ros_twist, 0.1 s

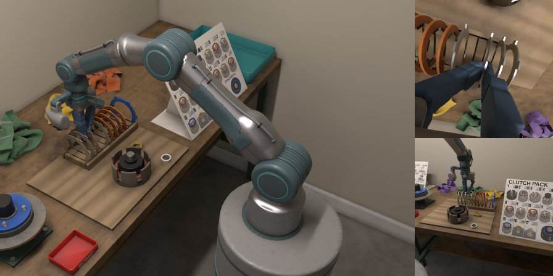R 686 194 113, -1 0 -100, -27 96 0, 2. Base. Camera -407 745 1108, 52 -55 -65, -69 -72 5

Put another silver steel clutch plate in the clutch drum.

twist: {linear: {x: 0.001, y: 0.000, z: 0.080}, angular: {x: 0.00, y: 0.00, z: 0.00}}
gripper: {position: 0.000}
cmd_vel: {linear: {x: 0.000, y: 0.000}, angular: {z: 0.00}}
